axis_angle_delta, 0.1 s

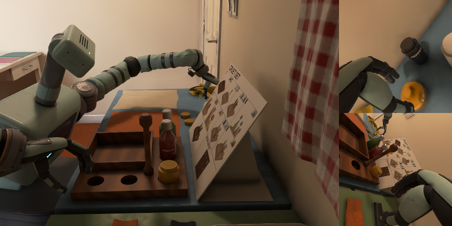R 417 -354 172, 38 14 -91, 52 79 33, 40, tips 13 13 104, 18 66 105, 4 65 105. L 670 486 56, 0 0 -100, -100 0 0, 50, tips 13 -7 105, 18 -69 105, 4 -69 105. Base. Camera 671 -783 482, -15 92 -37, 99 15 -2

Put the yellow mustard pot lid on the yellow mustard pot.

right position: 0.0 0.0 0.0; gripper: 4.0; thumb: 0.0 0.0 0.0; index: 0.0 0.0 0.0; middle: 0.0 0.0 0.0
left position: 0.0 0.0 -0.8; rotation: -0.39 -0.54 -0.75 0.1; gripper: 3.4; thumb: 0.0 -1.0 0.0; index: 0.0 0.5 0.0; middle: 0.0 0.5 0.0
base: 0.0 0.0 0.0
